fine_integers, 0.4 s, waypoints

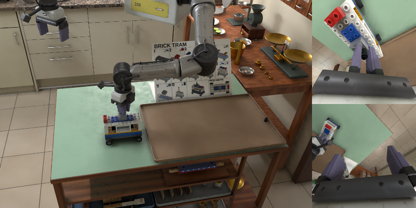R 593 -140 437, 0 0 -100, 0 -100 0, 94. L 549 141 150, 0 0 -100, -100 8 0, 14. Base. Camera 1385 711 958, -71 -36 -61, -47 88 4
59312,-13963,43715,31408,-7,6,9400,54877,14089,15028,-21273,23099,-27,1428,0,0,0

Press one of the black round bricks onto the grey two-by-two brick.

59309,-13952,43715,31410,-6,5,9400,54851,14119,14924,-21265,23102,-5,33,2,5,1
